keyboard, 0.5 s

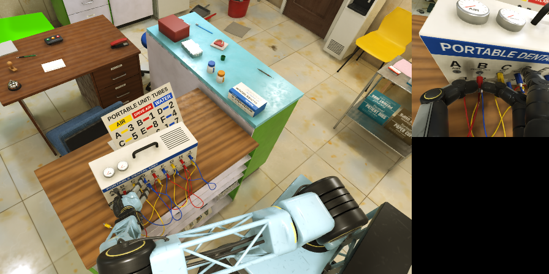R -260 1181 513, -27 65 71, 86 -17 48, 6, tips 0 -17 160, 30 95 177, 0 12 161, -30 95 176. Base. Camera 1303, 8 80 59, 100 -9 0

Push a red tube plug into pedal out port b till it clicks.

> a5 w7 x6 thumb 0 6 -5 middle 0 -9 -7
